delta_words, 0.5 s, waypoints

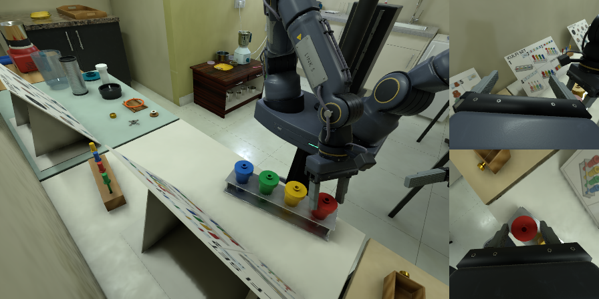R 275 426 328, 9 94 -33, -96 0 -27, 67. L 360 250 204, -98 7 -20, -17 35 92, 110. Base. Camera 1329, 3 64 77, 100 -5 0

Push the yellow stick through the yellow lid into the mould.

R left 29 up 33 away 7 tipaway 0 close 35 L right 0 B500500500
